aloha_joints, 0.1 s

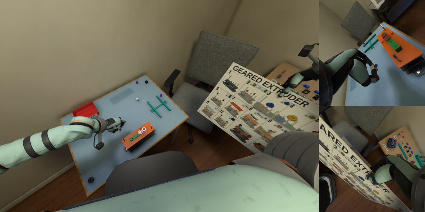R joints 117 134 -114 117 124 -105 92, 253 -519 342, -29 41 -87, 50 -71 -50, 0, tips 13 33 103, 18 42 104, 4 43 104. L joints 37 60 -66 123 51 -50 35, 352 128 105, 3 0 -100, -57 82 -2, 5, tips 14 -26 90, 15 -49 92, 5 -38 52. Torso joints 303. Base. Head -13 54. Camera 96 -17 678, 51 -13 -85, -22 -98 1
[0.640, 1.040, -1.147, 2.148, 0.896, -0.879, 0.611, 0.06, 0.014, -0.026, 0.090, 0.015, -0.049, 0.092, 0.005, -0.038, 0.052, 2.040, 2.339, -1.997, 2.042, 2.157, -1.833, 1.600, 0.00, 0.013, 0.033, 0.103, 0.018, 0.042, 0.104, 0.004, 0.043, 0.104, 0.303, 0.000, 0.000, 0.000, -0.221, 0.950]

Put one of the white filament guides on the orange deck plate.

[0.652, 0.912, -1.163, 2.185, 0.861, -1.023, 0.707, 0.00, 0.015, -0.032, 0.088, 0.016, -0.043, 0.089, 0.005, -0.038, 0.052, 2.040, 2.338, -1.995, 2.040, 2.162, -1.836, 1.600, 0.00, 0.019, 0.070, 0.078, 0.015, 0.022, 0.092, 0.004, 0.029, 0.095, 0.303, 0.000, 0.000, 0.000, -0.222, 0.948]
